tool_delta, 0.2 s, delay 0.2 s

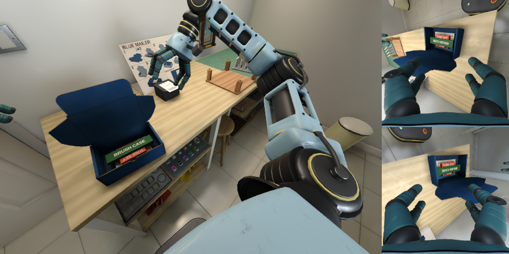R -79 201 408, -48 81 -35, -69 -59 -42, 84, tips 19 -50 131, 19 50 131, -19 50 131, -19 -50 131. L -414 200 171, 49 80 34, -62 59 -51, 83, tips 19 50 131, 19 -50 131, -19 -50 131, -19 50 131. Base. Head -36 47. Camera 1274, 0 73 68, 100 0 0

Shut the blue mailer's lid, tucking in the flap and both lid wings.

R418573529485504534501t500500500i500501500m500500500r500500500 L417427529516505467501t500500500i500500500m500500500r500500500 B500500500
